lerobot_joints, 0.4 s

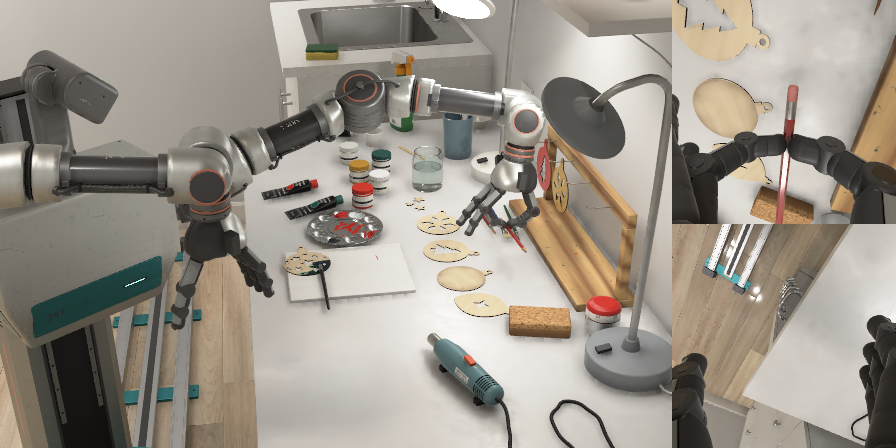R joints 136 6 -119 78 -40 83 147, 483 29 234, 0 0 -100, 0 100 0, 126, tips 0 -75 145, 23 74 147, 0 74 147, -23 74 147. L joints -35 113 7 45 -49 91 16, 459 738 88, -2 -18 -98, 57 81 -16, 0, tips 0 12 129, 23 -87 141, 0 -5 131, -23 -81 144. Torso joints 465. Base. Camera 1518 -624 970, -68 58 -45, 66 75 -3
{"right_j1.pos": 136.3, "right_j2.pos": 6.0, "right_j3.pos": -118.9, "right_j4.pos": 78.2, "right_j5.pos": -40.2, "right_j6.pos": 83.4, "right_j7.pos": 146.7, "right_grip.pos": 100, "right_thumb_x.pos": 0.0, "right_thumb_y.pos": -75.3, "right_thumb_z.pos": 145.1, "right_index_x.pos": 23.0, "right_index_y.pos": 73.6, "right_index_z.pos": 146.7, "right_middle_x.pos": 0.0, "right_middle_y.pos": 73.6, "right_middle_z.pos": 146.7, "right_ring_x.pos": -23.0, "right_ring_y.pos": 73.6, "right_ring_z.pos": 146.7, "left_j1.pos": -35.0, "left_j2.pos": 112.8, "left_j3.pos": 7.5, "left_j4.pos": 44.7, "left_j5.pos": -48.5, "left_j6.pos": 91.3, "left_j7.pos": 16.4, "left_grip.pos": 0, "left_thumb_x.pos": 0.0, "left_thumb_y.pos": 12.0, "left_thumb_z.pos": 128.5, "left_index_x.pos": 23.0, "left_index_y.pos": -87.1, "left_index_z.pos": 140.9, "left_middle_x.pos": 0.0, "left_middle_y.pos": -5.5, "left_middle_z.pos": 130.7, "left_ring_x.pos": -23.0, "left_ring_y.pos": -80.6, "left_ring_z.pos": 143.8, "t1.pos": 464.8, "forward.pos": 0.0, "left.pos": 0.0, "turn_left.pos": 0.0}

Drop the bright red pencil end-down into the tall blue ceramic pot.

{"right_j1.pos": 136.4, "right_j2.pos": 6.0, "right_j3.pos": -118.9, "right_j4.pos": 78.2, "right_j5.pos": -40.2, "right_j6.pos": 83.5, "right_j7.pos": 146.7, "right_grip.pos": 100, "right_thumb_x.pos": 0.0, "right_thumb_y.pos": -75.3, "right_thumb_z.pos": 145.1, "right_index_x.pos": 23.0, "right_index_y.pos": 73.6, "right_index_z.pos": 146.8, "right_middle_x.pos": 0.0, "right_middle_y.pos": 73.6, "right_middle_z.pos": 146.8, "right_ring_x.pos": -23.0, "right_ring_y.pos": 73.6, "right_ring_z.pos": 146.8, "left_j1.pos": -29.6, "left_j2.pos": 111.6, "left_j3.pos": 6.7, "left_j4.pos": 47.9, "left_j5.pos": -53.7, "left_j6.pos": 93.0, "left_j7.pos": 17.4, "left_grip.pos": 0, "left_thumb_x.pos": 0.0, "left_thumb_y.pos": 5.7, "left_thumb_z.pos": 124.9, "left_index_x.pos": 23.0, "left_index_y.pos": -84.4, "left_index_z.pos": 142.8, "left_middle_x.pos": 0.0, "left_middle_y.pos": 3.9, "left_middle_z.pos": 125.1, "left_ring_x.pos": -23.0, "left_ring_y.pos": -78.2, "left_ring_z.pos": 145.0, "t1.pos": 463.8, "forward.pos": 0.0, "left.pos": 0.0, "turn_left.pos": 0.0}
